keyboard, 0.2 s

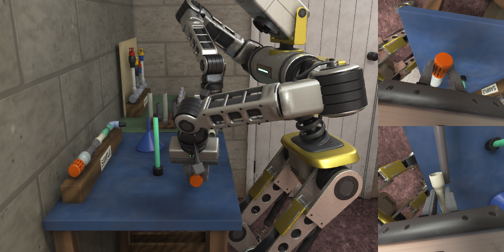R 66 346 1077, -1 100 -1, -100 -1 7, 18. L 14 381 818, 7 88 47, -99 0 14, 31. Base. Camera 472, -1 29 96, 100 2 0

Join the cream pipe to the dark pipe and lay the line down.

R> a5 f16 w34 e2 x18 L> x31
